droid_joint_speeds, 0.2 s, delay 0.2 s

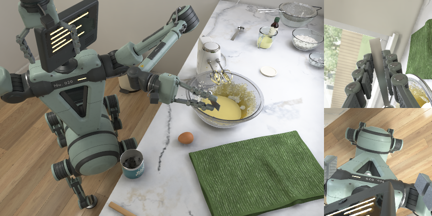R joints 162 17 -97 81 -22 112 -106, 280 -6 304, 0 0 -100, 0 -100 0, 116. L joints -25 129 45 128 39 -100 -140, 561 371 223, 73 68 -3, 30 -36 -88, 15. Torso joints 233. Camera 960 48 720, -63 27 -73, 39 92 0

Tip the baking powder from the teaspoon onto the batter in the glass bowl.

[0.00, 0.00, 0.00, 0.00, 0.00, 0.00, 0.00, 0.00, -0.32, 0.21, 0.40, -0.62, 1.26, 0.37, -0.02, 1.00, 0.000]
